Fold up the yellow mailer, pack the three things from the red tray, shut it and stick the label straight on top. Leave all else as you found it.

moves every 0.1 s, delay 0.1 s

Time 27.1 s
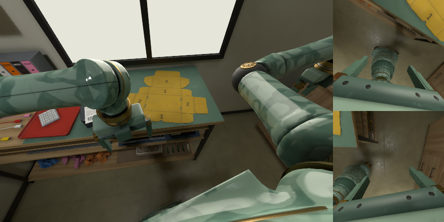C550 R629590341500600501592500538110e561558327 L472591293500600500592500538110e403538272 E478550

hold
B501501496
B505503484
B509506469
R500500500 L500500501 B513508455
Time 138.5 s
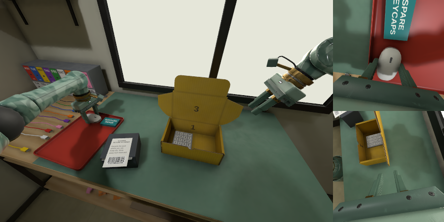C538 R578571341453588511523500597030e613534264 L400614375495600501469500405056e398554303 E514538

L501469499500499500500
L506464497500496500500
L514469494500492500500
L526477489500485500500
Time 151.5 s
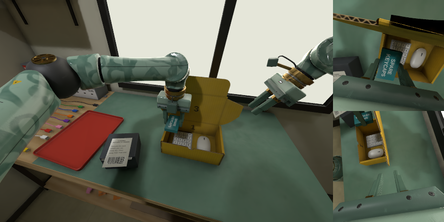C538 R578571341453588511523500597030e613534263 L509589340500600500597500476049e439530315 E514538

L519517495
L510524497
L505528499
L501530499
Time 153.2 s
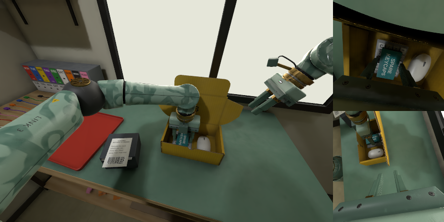C538 R578571341453588511523500597030e613534263 L517611338501600500598499478059e449543316 E514538

L500470499
L496458500
L490457500
L480462503501502500469
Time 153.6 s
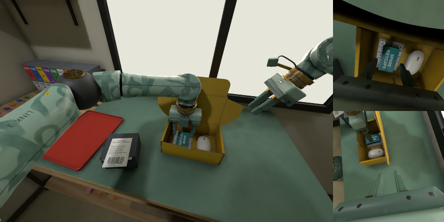C538 R578571341453588511522500597030e613534263 L516600338501600500598499478059e448537315 E514538

L468470505501506498500
L457478508502512496500
L452484511503517495500
L455487512504521494500
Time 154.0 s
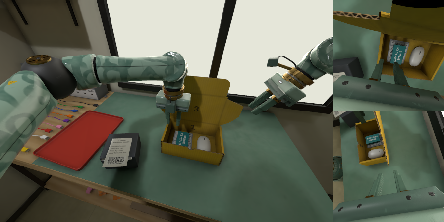C538 R578571341453588511522500597030e613534263 L504587341504600502595496469028e433530315 E514538

L464489512504522493500
L475490512504523493500
R499500500 L485491511505523493500
R499500500500500501500 L492492511505524493500
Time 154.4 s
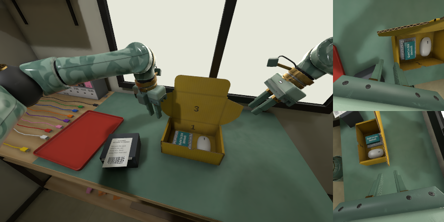C538 R578571341453588511522500597030e613534263 L488581346516599505579490440028e415534311 E514538

R499500500 L494492511505524493500
L495491511505524493500
R499499500 L495491511505524492500
R499499500 L494492511505524492500
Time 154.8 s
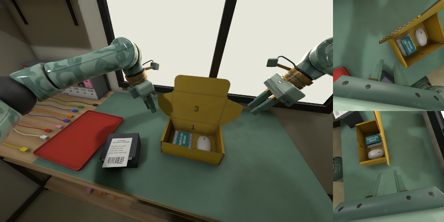C538 R578571341452587511523500597030e613534264 L485578351528596504551489415028e410539310 E514538

R498500500 L494492511505524492500
L495492511505524493500
L495492511505523493500
R499499500 L495492511505523492500
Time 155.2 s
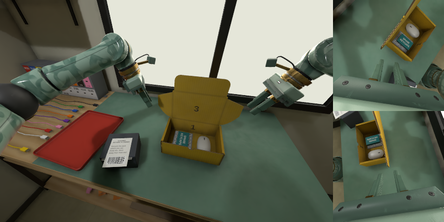C538 R578572341452587511523500597030e613534264 L482575356540592498516491402028e409543309 E514538

L496492511505524492500
R499500500 L500494511504520494500
R500500500500500501500 L508497512503511497500
L511499510501505499500
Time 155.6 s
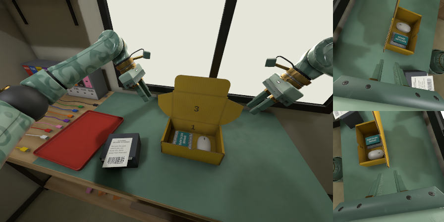C538 R577572341452587511523500597030e613534264 L481572361548587489482498402028e414545311 E514538

hold
R499499499
hold
hold
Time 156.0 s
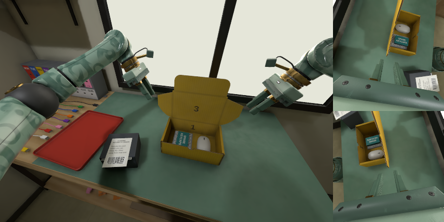C538 R577572341452587511522500597030e612534264 L483572364548587487477498403028e419545313 E514538

R493501502499501500500 L510502500
R485503505498501500500 L519504499498501500500
R482504507498501500500 L522506499
R484504506498501501470 L520505499498501501472
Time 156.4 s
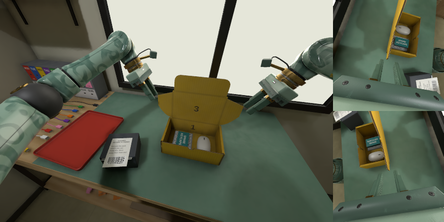C538 R574572343452587510523502597030e611534266 L488573364548587486477497403028e422545314 E514538

R489502503 L513502498
hold
R499499499500500500500
hold
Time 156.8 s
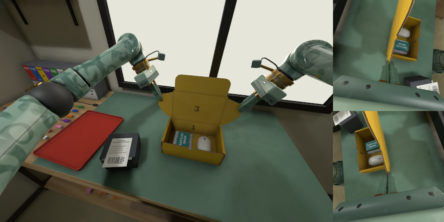C538 R570574344451587509524504597002e608535269 L493574364547587484476495403002e427545315 E514538

hold
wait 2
R499499499500502500500 L500499498500498500500
R498499495501510500500 L500499494500490500500e483499497
R496499491501518499500 L500499490501482500500
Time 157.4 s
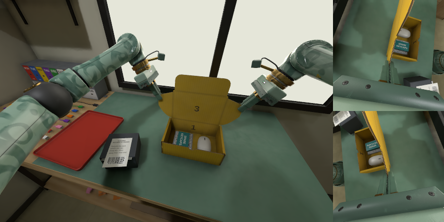C538 R569574344452587510527504596002e608535268 L493574363547587486479496402002e427545315 E514538

R494498489501522499500 L500499487501478500500
R493498489501522499500 L501499487500477500500
R492499490501522500500 L502500487500477500500
R491499491501523500500 L503500487500478500500
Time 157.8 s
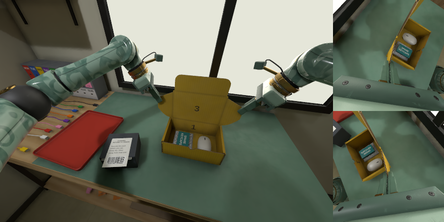C538 R568573340459587526557502582002e617533260 L493574359549587504512498401002e414545311 E514538

R491499491501523500500 L504500488500478500500
R490499492501522500500 L504500488500478500500
R490498493500521500500 L505500489500478500500
R489498494500522500500 L505500489499478500500
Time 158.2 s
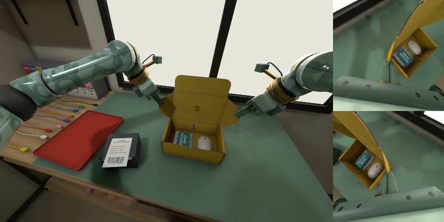C538 R564574336472587540582500557002e620529254 L494574354544587522545500411002e408543309 E514538

R489499494500522500500 L506500490499478500500
R489499495500522500500 L507500491500478500500
R489499496500522500500 L508500492499477500500
R489499498500522500500 L508500493499478500500
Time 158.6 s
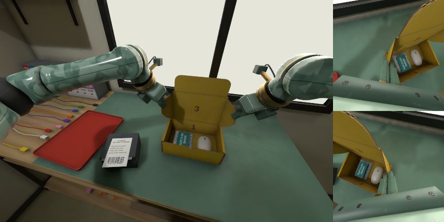C538 R560574334487587548597500526002e617522255 L497574350534587536573500432002e409539309 E514538

R489499499500522500500 L508500494499478500500
R489499499500522500500 L508501495500478500500
R490500500500521501500e475480513 L509501495500478500500
R490501499502520500500e476481511 L508502495501480499500
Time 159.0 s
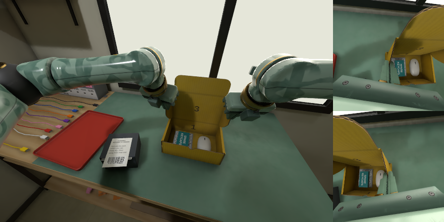C538 R556574334504587550600500492002e609514260 L500574348520587546592500460002e417533312 E514538

R492502496505515499500 L505504493505485498500
R493505493509510498500 L501507491509490497500
R495507490513505497500 L499509489513495496500
R497510487516501496500 L496512488516498495500
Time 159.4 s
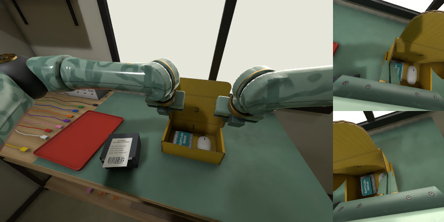C538 R552575332517580558596500472002e601508264 L502575345513580559598499479002e423529313 E514538

R497512487517499496500 L496513488517500495500
R497513488517500496500 L496514489517500496500
R498514489517500496500e496522515 L497515490518500495500
R498514490518500496500e502537517 L497516491518500495500
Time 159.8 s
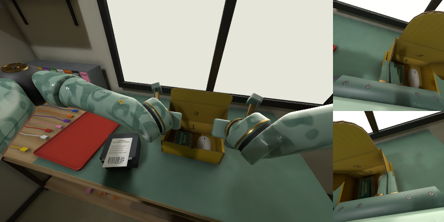C538 R551581327521560577596501473002e600510266 L501581340518560578598498479002e422534313 E514538

R498515491518501497500e502548518 L497516491518499495500
R498515492518501497500e502556515 L497516493518499494500e504540502
R498515493518500497500e504562509 L498516494518500494500e500553497
R498514493517500497500e504561503 L498515494517500495500e498553493
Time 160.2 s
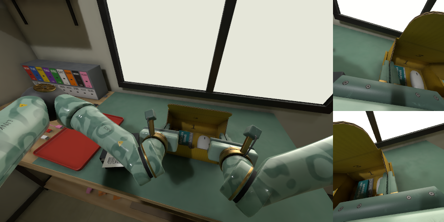C538 R550587323525535590596501473002e600530274 L500588336522535591598497478002e425546314 E514538

R499508495511500499500e503540499 L498509496511500496500e498533493
L498503498
R500499499501499501500
L499500500
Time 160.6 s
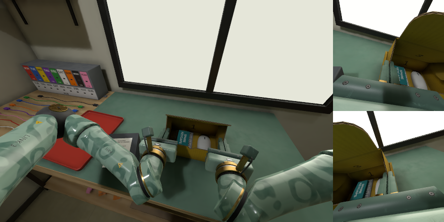C538 R550591322526523594596502473002e601547274 L500591334523522595597497477002e424561312 E514538

hold
L500500500500499499522
hold
L500499500
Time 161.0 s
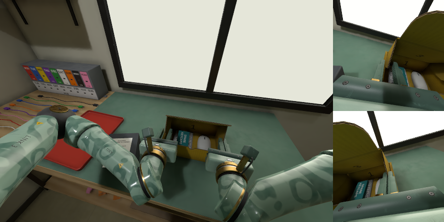C538 R550591322525523594597502474002e601547274 L500591334522522595598497478024e425561312 E514538

hold
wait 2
L499499498499501501494
R501499500500501501500 L497495489491502504500e491502498
R501498500499501501500e504504497 L493492481483503506500e485500497
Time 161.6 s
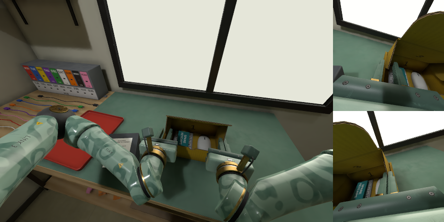C538 R550591322525523594597502474002e601546274 L500591334522523595597497478018e424561312 E514538

R501498500e505506496 L485494485479504505500e475484496
Re504507497 L479496494477504504538
L476495501477504505500
L478490504479506507500
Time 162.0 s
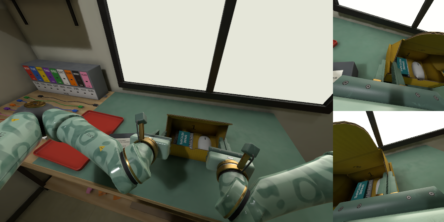C538 R550590322526525593596502473002e602548273 L494589329524551582596496474026e413555310 E514538

L482482506485510511500
L485474507490513515500
L488470508494515518500
L490468508496517520500
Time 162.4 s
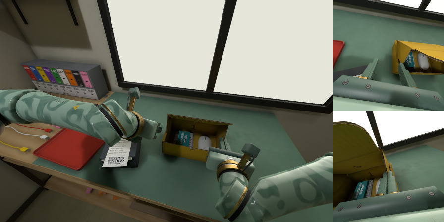C538 R551590322526525594596502473002e603548273 L486581331524573564592504461056e401541305 E514538

L492469508496518520500
L496470507496519519500
L501473506495520517500
L506477506495520516500
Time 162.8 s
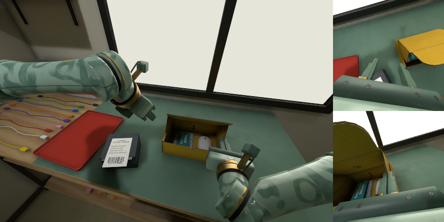C538 R550590322526525594596502473002e603548273 L482568335518583553574525437056e401531304 E514538

L511481505495521515500
L516484504495522514500
L521486503495522513500
L526488501495522512500
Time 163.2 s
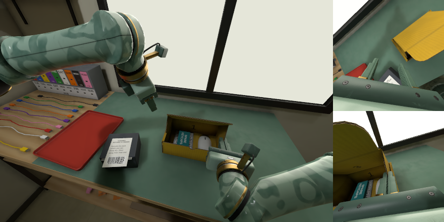C538 R550590322526525593596502473002e603548273 L487559337513590541544532416056e410524307 E514538

L533492497495522511500
L539495494496522510500
L546498491496522509500
L550500488497521508500
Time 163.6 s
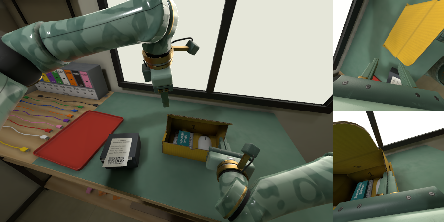C538 R550590322526525593596502473002e603548273 L501555337509595530508529405056e427520311 E514538

L550502486498518506500
L548503486498513504500
L544505486499507502500
L538506487
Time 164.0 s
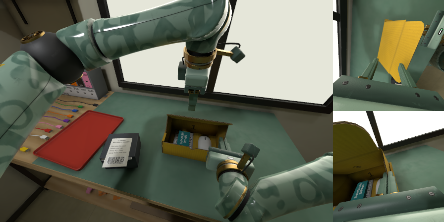C538 R550590322526525594596502473002e603548273 L522556332506597523479523405056e449519312 E514538

L523504492
hold
L500500499
hold
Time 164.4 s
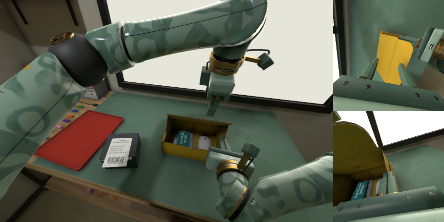C538 R550590322526525594596502473002e602548273 L533558328505597523477523406056e460520310 E514538

L499500498
L498505495e497505502
L498511491501499499500e496509504
L498514488502499499500
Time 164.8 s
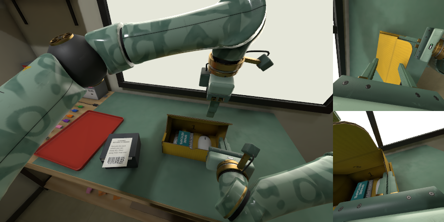C538 R550591322525525594596502473002e602548273 L533559327506597523477523406056e459521310 E514538

L497516489502499500500
L498516491503499500500
L498518492504499499500
L499519496505500499500
